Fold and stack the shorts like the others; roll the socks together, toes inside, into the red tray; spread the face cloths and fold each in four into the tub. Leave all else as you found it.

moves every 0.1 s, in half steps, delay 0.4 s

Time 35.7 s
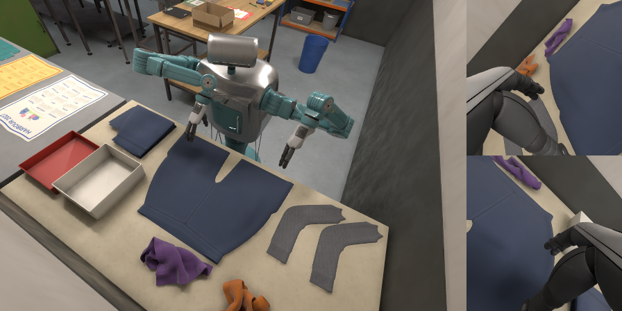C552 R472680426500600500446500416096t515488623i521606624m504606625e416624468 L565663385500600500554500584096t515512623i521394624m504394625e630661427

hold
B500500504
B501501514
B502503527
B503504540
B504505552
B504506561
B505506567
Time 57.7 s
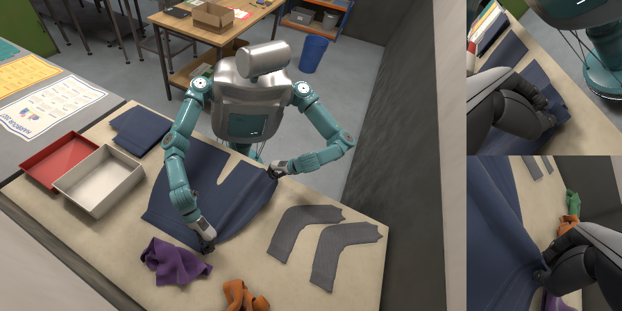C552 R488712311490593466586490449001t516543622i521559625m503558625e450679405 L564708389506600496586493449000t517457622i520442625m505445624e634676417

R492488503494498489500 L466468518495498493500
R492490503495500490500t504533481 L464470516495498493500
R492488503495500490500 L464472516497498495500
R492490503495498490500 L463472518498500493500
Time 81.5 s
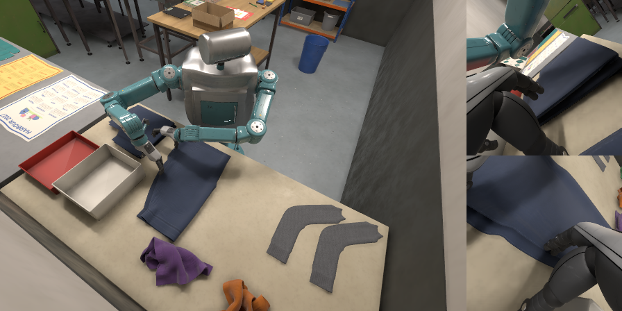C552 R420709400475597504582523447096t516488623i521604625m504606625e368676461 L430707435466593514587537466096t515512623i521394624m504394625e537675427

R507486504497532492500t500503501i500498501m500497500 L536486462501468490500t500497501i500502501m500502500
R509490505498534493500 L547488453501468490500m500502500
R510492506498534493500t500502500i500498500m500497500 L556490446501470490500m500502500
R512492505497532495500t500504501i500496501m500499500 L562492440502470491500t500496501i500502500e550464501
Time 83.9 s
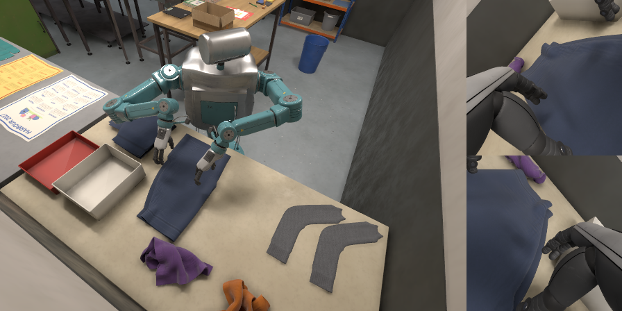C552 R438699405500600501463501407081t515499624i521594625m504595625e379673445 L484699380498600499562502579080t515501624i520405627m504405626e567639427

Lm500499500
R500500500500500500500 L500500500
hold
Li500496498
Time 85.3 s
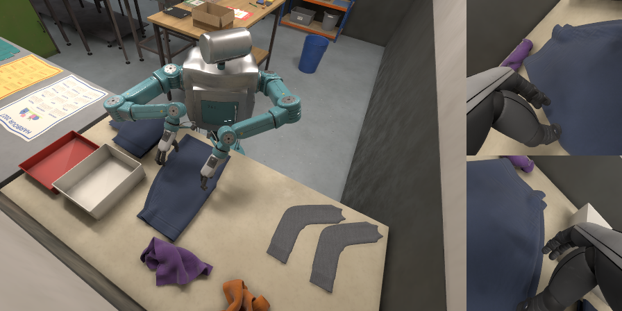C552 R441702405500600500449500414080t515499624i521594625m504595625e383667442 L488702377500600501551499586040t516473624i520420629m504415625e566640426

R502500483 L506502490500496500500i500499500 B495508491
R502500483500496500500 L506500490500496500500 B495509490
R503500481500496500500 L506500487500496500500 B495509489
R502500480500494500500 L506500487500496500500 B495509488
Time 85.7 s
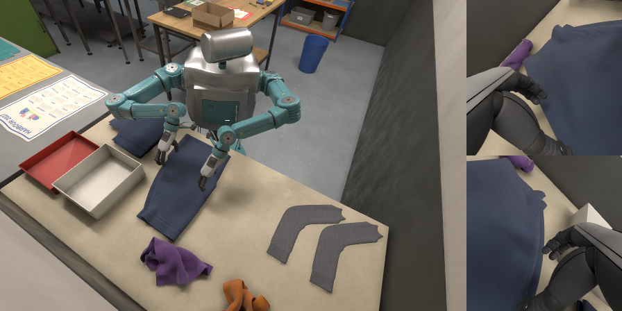C552 R440702405500600500449500414080t515499624i521594625m504595625e384667447 L487702377500600501551499586079t515501625i521406626m504406625e566641426

R500500479499494499500 L505500488500494500500 B495510487
R501500477499494499500 L506500487500494500500 B494511487
R503500476500494500500 L508500485500494500500 B494511487
R503500476 L509500484499494499500 B493511486
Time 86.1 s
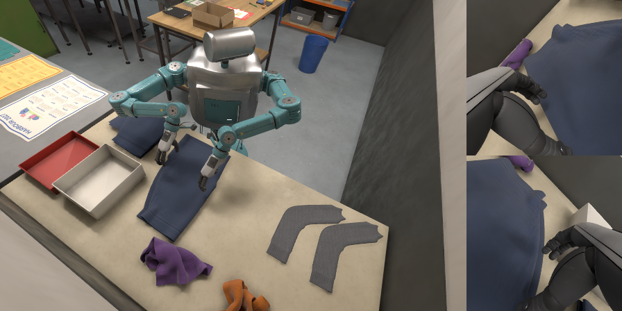C552 R441702405500600501449500414080t515499624i521594625m504595625e386667452 L488703377500600501551499586080t515501625i521406626m504406625e567641426

R503500473500494500500 L507500483499494499500 B493512485
R503500473500492500500 L509500484500494500500 B493513484
R503500473499492501500 L509498484499494501500 B493513484
R501500472499494501500 L510500482500494500500 B493513484
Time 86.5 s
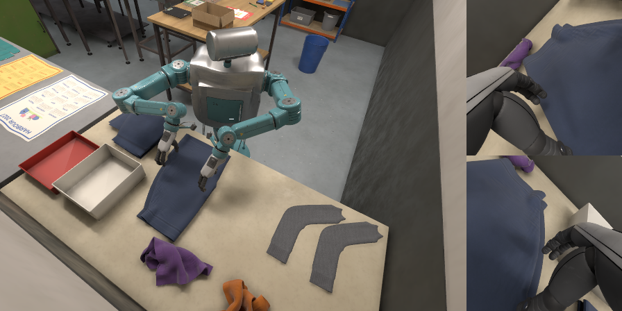C552 R441702405500600500449500414080t515499624i521594625m504595625e388667457 L487702377500600501551499586080t515501625i521406626m504406625e567641425

R502500470499494499500 L509500481500492500500 B493513483
R504500469499494499500e508492491 L509500481500492500500 B492514482
R502500470500492500500 L509500481500494500500 B492515482
R502498470500492500500 L510500482500494500500 B492515482
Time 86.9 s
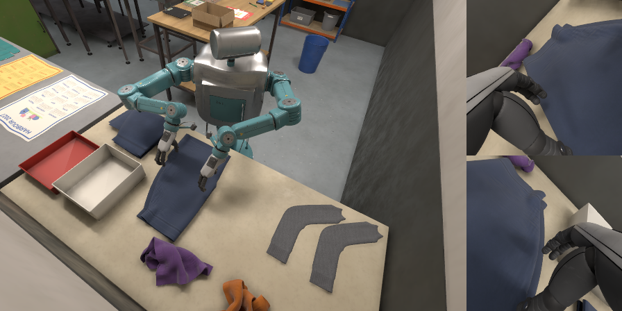C552 R441702405500600500449500414080t515499624i521594625m504595625e391667464 L487702377500600500551500586080t515501625i521406626m504406625e567642425

R502500467500492500500 L510500480500492500500 B492514482
R502500467500492500500 L510500480500492500500 B492514482
R502500467500494500500 L509500481499492501500e497496500 B492515482
R504500469500494500500 L510500480499492501500 B491515482
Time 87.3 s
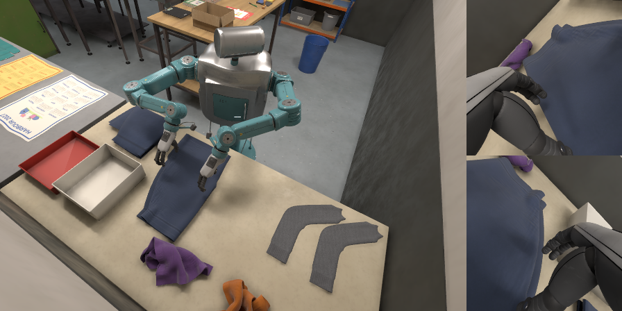C552 R440702405500600500449500414080t515499624i521594625m504595625e396666471 L487702377500600501551499586080t515501625i521406626m504406625e567643425

R504500469499492499500 L510500480500492500500 B491515482
R501500469497492500500 L510500482500492500500 B492515481
R502500467499492501500 L510500480500492500500 B492515481
R505500467500492500500 L511502478500492500500 B492515482
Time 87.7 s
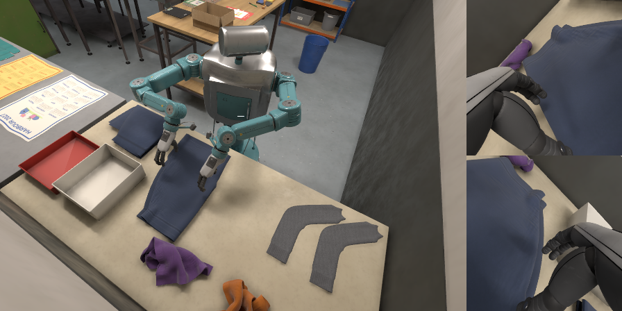C552 R440702405500600501449501414080t515499624i521594625m504595625e403666479 L487702377500600500551500586080t515501625i521406626m504406625e567643424

R504500469500492500500 L509500481500494500500 B492515482
R504500469500492500500 L510500482499494499500 B492514482
R501500469500494500500 L510500480500492500500 B492514482
R502498470499494499500 L509500481500492500500 B492514482
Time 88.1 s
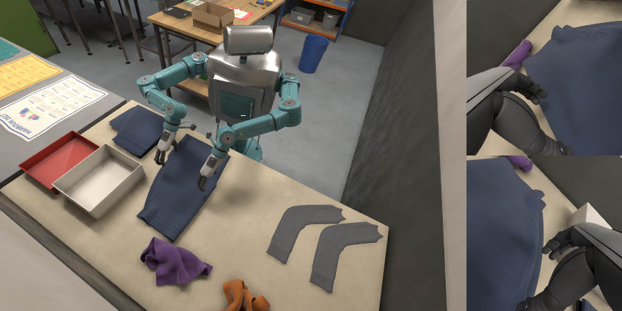C552 R440702405500600500449500414080t515499624i521594625m504595625e409666485 L487703377500600501551499586080t515501625i521406626m504406625e568643424

R502500470497492500500 L510500482500494500500 B492514483
R502500470499492501500 L510500482500494500500 B492514484
R501500472500494500500 L509500481500492500500 B493513484
R504500471500494500500e515490484 L509500481500492500500 B493513484
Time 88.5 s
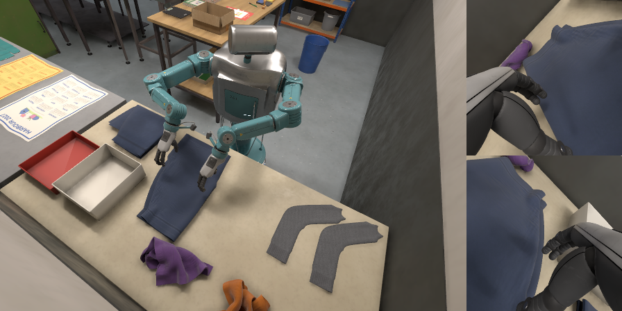C552 R440702405500600501449501414080t515499624i521594625m504595625e415666488 L487702377500600501551499586080t515501625i521406626m504406625e568644423

R501500474500494500500 L506500484499494499500 B493512484
R504500474500494500500 L508500485500494500500 B493512485
R503502476500494500500 L508500485500494500500 B494512486
R503500476500494500500 L508500485500494500500 B494511486
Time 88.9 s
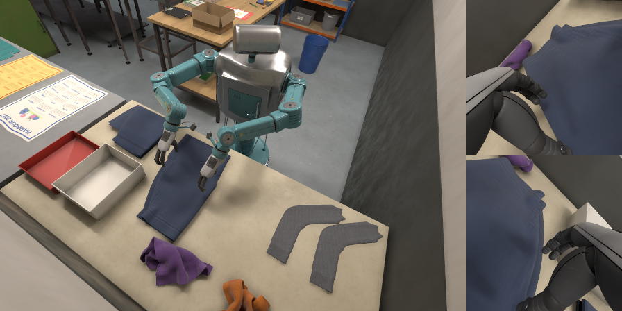C552 R440702405500600500449500414080t515499624i521594625m504595625e422665492 L487702377500600501551499586080t515501625i521406626m504406625e568645423

R501498477500494500500 L508500485 B494510487
R500500479 L505500488500496500500 B494510488
R502500480499496501500 L506500487500494500500 B495509489
R503500481499494501500 L506500487 B495509489
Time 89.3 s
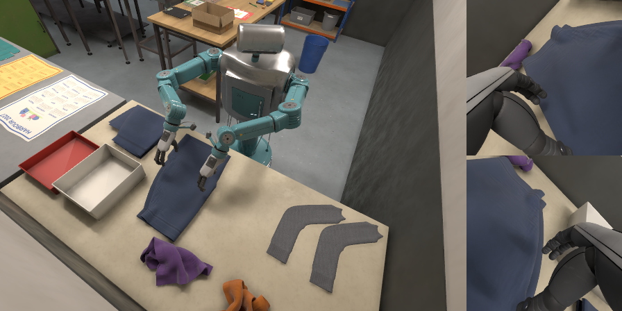C552 R440702405500600501449501414080t515499624i521594625m504595625e430664495 L487702377500600501551499586080t515501625i521406626m504406625e568645423

R499500483 L504500490500496500500 B495508490
R500500484500496500500 L505500491499496501500 B496507491
R502500486 L505500491499496501500 B497507492
R499500486500498500500 L504500490 B497506492
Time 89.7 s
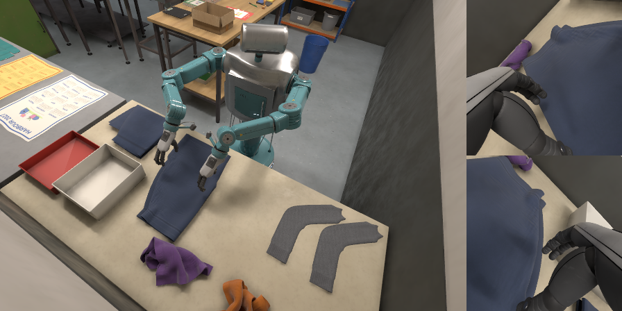C552 R440702405500600500448500414080t515499624i521594625m504595625e434664497 L487702377500600501551499586080t515501625i521406626m504406625e568646423

R501500487499498499500 L504500493500498500500 B497505493
R501500490500496500500 L502500494500498500500 B497505494
R501500493 L502500494 B497504495
R501500493 L501500496500498500500 B498503496
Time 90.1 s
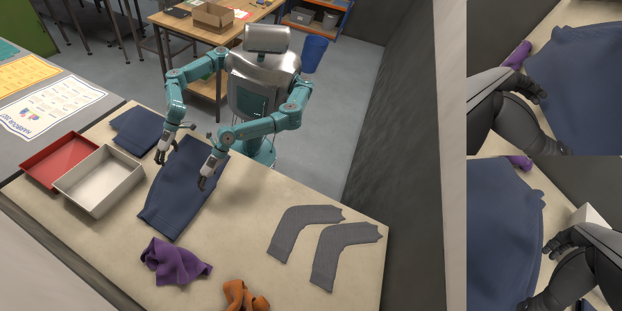C552 R440702405500600500448500414080t515499624i521594625m504595625e440663498 L487702377500600500552500586080t515501625i521406626m504406625e568646422

R500500494 L501500499 B499502497
B499502498
hold
L501498499
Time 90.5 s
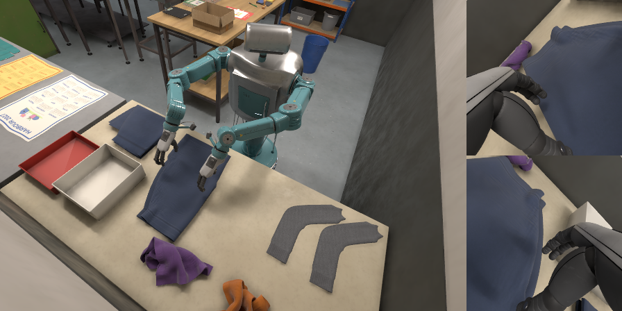C552 R440702405500600501448500414080t515499624i521594625m504595625e443663498 L487702377500600501552500585080t515501625i521406626m504406625e568646422

hold
hold
L500500500
hold
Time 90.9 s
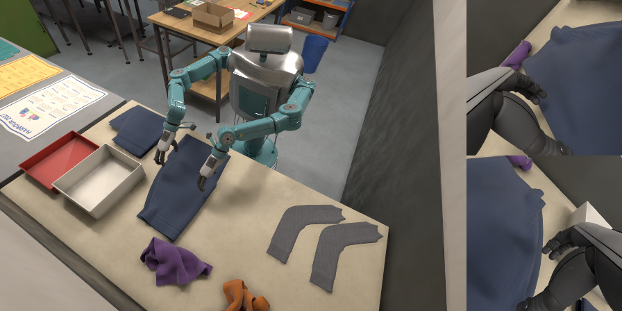C552 R440702405500600501448500415080t515499624i521594625m504595625e444663498 L487703377500600500552500585080t515501625i521406626m504406625e569646422

hold
R500504500 L500504500
R501508499 L500508500
R503516497 L499516501
R505522497 L500522503
R507528495499498501500 L500528503497498500500
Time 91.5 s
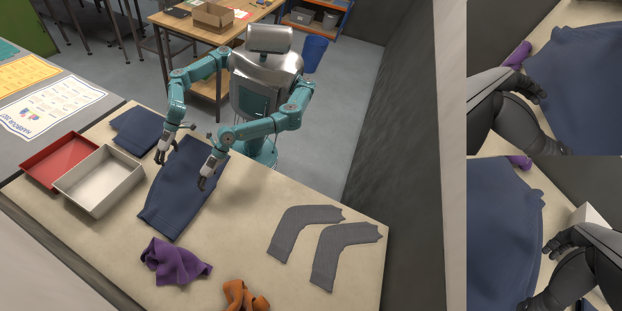C552 R440702405500600500448500415080t515499624i521594625m504595625e444663498 L487702377500600500552500585080t515501625i521406626m504406625e568647422

R507530495 L499530501
R507530495 L497528503
R505526497 L499524501
R504518498497500500500 L501518501
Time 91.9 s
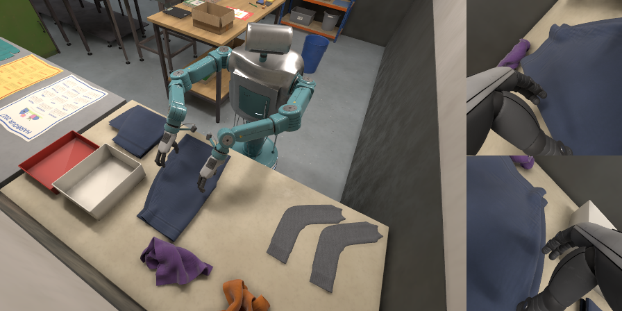C552 R441706405500600500448500415080t515499624i521594625m504595625e444666498 L487706377500600500552500586080t515501625i521406626m504406625e568649422

R503512497 L500512500
hold
L500502500
hold
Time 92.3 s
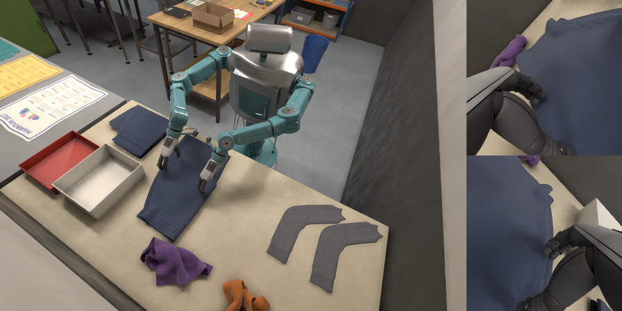C552 R442711404499600500449500414080t515499624i521594625m504595625e445668498 L486711378500600499551501586080t515501625i521406626m504406625e568651422

hold
hold
R500502500 L500502500
R500506500 L500506500
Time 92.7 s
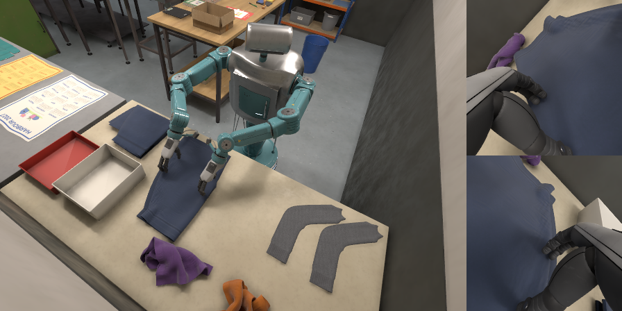C552 R442713404499600499449498414080t515499624i521594625m504595625e445669498 L486713378500600499551501586080t515501625i521406626m504406625e568652422

R500508500 L500508500
R500508500 L500508500
R500508500 L500508500t500498500i500502500m500501500
R500508500 L500508500t500493501i500505501m500503500
R500508500 L500510500t500489501i499508501m500504500
R500508500 L500510500t500491501i500506501
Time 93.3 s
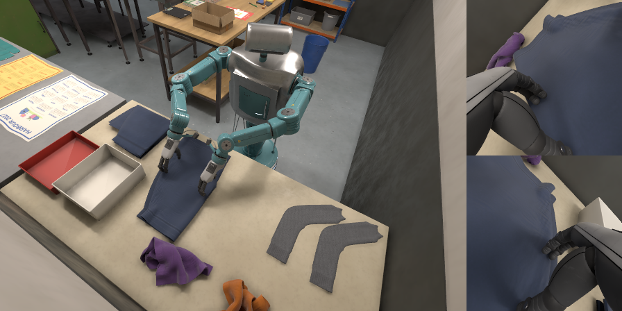C552 R442714404499600499449498414080t515499624i521594625m504595625e445669498 L486714378500600499551501586080t515501625i521406626m504406625e568652422

R500508500 Lt500497500i500502500m500502500
R500508500m500499500 Lt500500499i500499499
R500510500 L500510500t500502499i500498499
Rt500502500i500497500m500497500 Lt500499500i500500499m500502500
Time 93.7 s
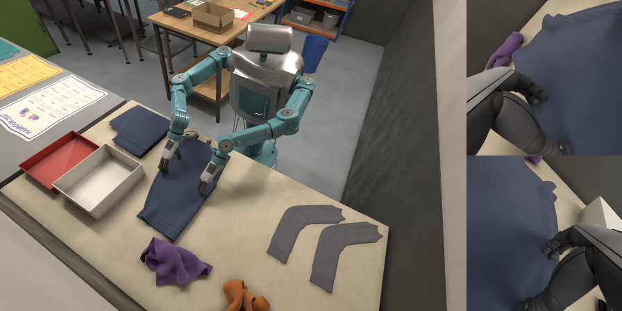C552 R442715404499600499449498414080t515499624i521594625m504595625e445670498 L486715377499600499551501586073t515497625i521409626m504407625e568653422

Rt500508501i500494501 Lt500495500i500504500m500504500
Rt501516501i500490501m500495500 L501510501t500497500i500503500
Rt501520500i500488500m500494500 Lt500498500i500502500
Rt501520500i500489500m500494500
Rt501522498i500487499m500492500 Lt501500500i500499500
